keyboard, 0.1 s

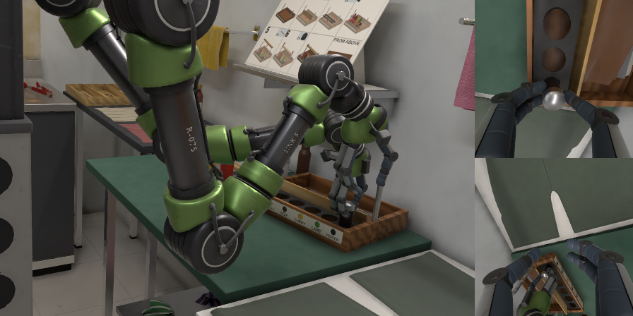R 281 306 949, 23 97 8, -92 24 -30, 39, tips 0 -28 145, 12 27 146, -12 27 146. L 307 441 1155, 7 100 6, 74 -10 67, 24, tips 0 21 145, 12 -20 146, -12 -20 146. Base. Camera 532, 3 28 96, 100 -10 0

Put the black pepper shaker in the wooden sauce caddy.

L> x15
